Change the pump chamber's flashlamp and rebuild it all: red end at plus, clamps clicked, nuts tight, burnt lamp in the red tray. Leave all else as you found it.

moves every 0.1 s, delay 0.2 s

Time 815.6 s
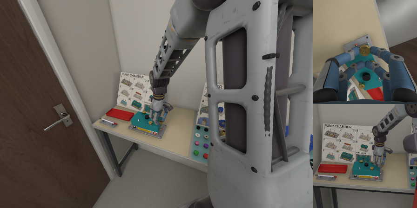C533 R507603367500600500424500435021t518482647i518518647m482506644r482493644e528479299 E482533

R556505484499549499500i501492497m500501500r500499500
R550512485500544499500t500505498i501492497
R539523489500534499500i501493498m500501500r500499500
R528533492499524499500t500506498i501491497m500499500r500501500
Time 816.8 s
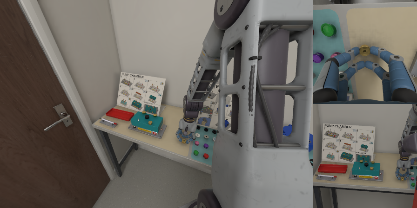C533 R544630356500600499407500537020t518482646i518518647m482506644r482493644e542484310 E482533

R500500500m500501500r500499500
Ri500501500m500501500r500499500
Rt500499500m500501500r500499500
Rt500497500i500503500m500503500r500497500
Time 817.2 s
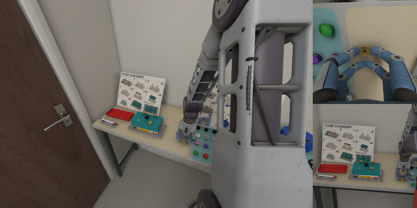C533 R544631356500600500407500537024t518481647i518520647m482507644r482492644e542485312 E482533

Rt500493499i500505499m500510501r500490501
Rt500495500i500504500m500513502r500487502
Rt500498500i500502500m500512502r500489502
Rt500501500m500508502r500493502
Rr500496501
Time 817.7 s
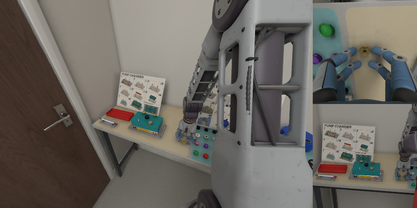C533 R544631356500600500407500537034t518475646i518524647m482517645r482482645e542485312 E482533

Rt500501500
hold
Rm500501500
R500498500
R500489500
R500477500
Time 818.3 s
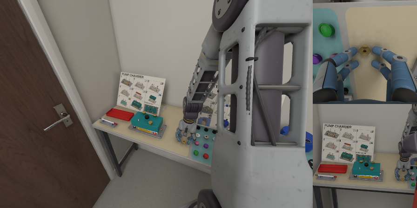C533 R544631356500600500407500537032t518476646i518524647m482523646r482477646e542485312 E482533

R499465500500501500500
R498457501500503500500
R495456503500509500500
R490461506500517500500
